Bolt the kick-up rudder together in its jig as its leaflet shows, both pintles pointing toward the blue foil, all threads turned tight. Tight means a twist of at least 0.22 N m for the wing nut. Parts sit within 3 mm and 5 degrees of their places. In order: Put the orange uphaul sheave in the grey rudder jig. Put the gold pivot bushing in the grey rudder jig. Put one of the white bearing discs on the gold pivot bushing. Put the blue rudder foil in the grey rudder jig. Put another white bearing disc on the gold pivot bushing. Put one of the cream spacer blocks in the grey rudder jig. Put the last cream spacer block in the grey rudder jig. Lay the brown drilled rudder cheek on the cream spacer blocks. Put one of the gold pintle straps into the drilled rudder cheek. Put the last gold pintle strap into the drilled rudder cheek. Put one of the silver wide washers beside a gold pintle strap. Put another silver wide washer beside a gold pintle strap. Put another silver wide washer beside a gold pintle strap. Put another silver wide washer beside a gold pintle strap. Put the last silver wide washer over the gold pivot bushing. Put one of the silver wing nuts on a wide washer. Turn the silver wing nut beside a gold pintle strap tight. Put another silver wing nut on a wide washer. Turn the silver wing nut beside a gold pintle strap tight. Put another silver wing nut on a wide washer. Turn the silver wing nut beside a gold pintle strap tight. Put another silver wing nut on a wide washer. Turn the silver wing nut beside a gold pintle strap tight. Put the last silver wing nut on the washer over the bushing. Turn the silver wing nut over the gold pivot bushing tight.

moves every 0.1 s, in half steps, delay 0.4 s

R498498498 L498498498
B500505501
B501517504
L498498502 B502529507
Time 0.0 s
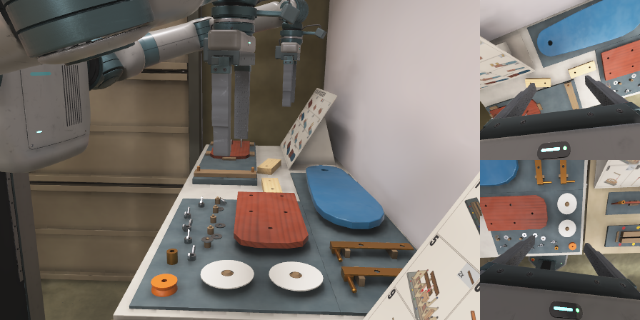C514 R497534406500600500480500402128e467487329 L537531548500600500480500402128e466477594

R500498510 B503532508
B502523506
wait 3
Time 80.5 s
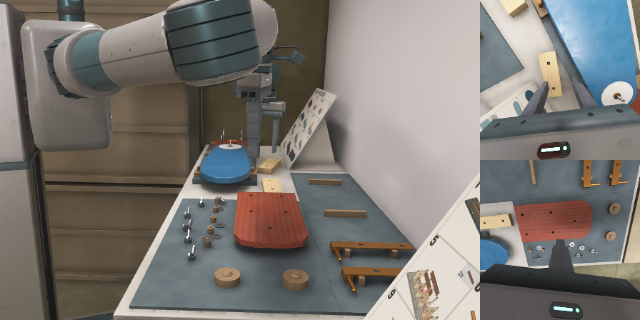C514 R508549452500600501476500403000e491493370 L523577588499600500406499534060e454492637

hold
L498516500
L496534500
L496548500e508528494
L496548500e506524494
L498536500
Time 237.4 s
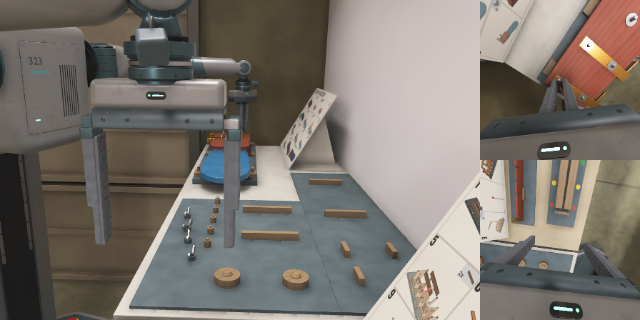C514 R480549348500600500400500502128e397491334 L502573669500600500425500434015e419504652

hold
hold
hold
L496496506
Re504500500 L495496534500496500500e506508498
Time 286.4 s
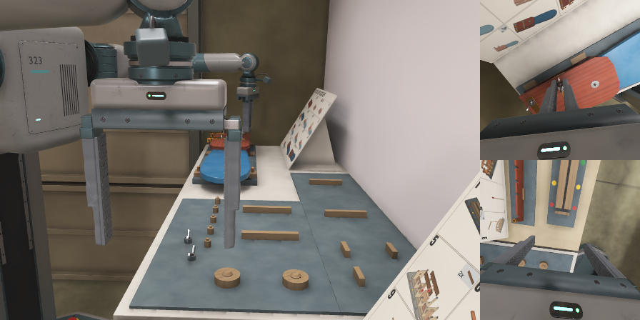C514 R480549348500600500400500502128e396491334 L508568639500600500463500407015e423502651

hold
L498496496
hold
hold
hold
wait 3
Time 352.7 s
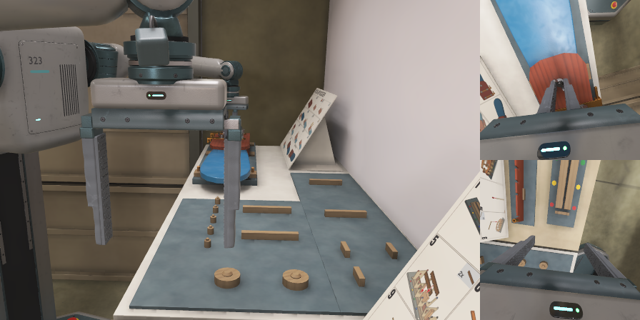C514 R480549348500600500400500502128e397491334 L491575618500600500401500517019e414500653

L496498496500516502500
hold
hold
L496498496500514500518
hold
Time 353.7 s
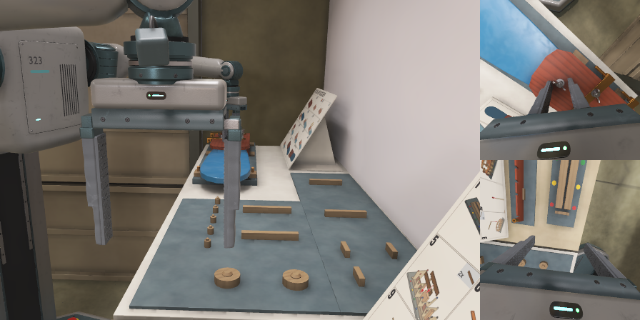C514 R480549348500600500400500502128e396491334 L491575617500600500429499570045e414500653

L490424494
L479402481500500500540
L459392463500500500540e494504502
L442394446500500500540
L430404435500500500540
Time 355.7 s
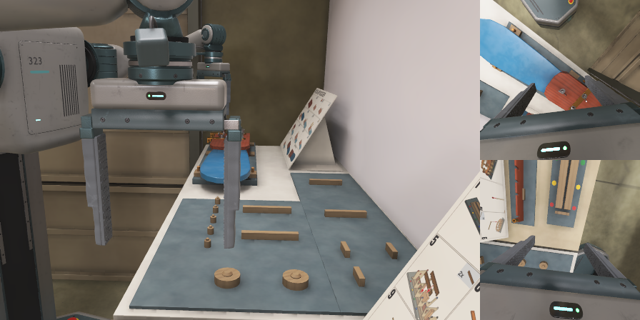C514 R480549348500600500400500502128e397491334 L475545603499600500431499573128e412500654

hold
hold
hold
hold
hold
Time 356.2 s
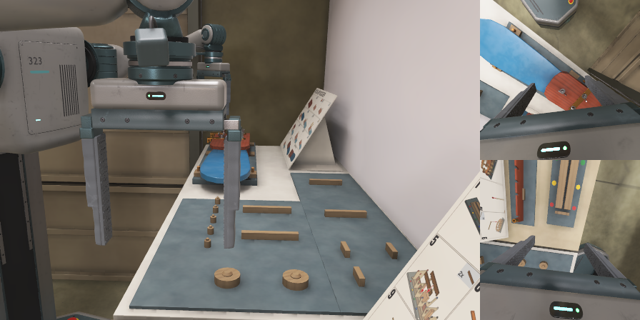C514 R480549348500600500400500502128e397491334 L475545603499600500431499573128e412500654

done
